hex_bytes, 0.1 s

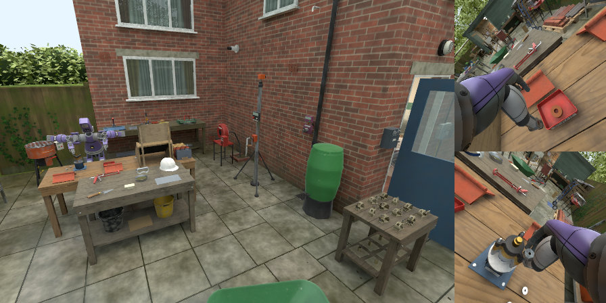R -2151 1104 2920, 0 100 0, 54 0 -84, 18, tips 15 31 124, 23 64 126, 6 65 125, -10 42 56. L -1779 1094 3088, 9 100 1, -43 3 90, 49, tips 15 -3 124, 15 -90 125, 6 -44 74, -10 -40 66. Base. Camera 2097, 0 34 94, 100 -1 0

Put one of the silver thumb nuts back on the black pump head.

7FF7FC823800800800F618008008008008008008008008008008008008008008008008008007C3800800800800800800800800800800800800800800800
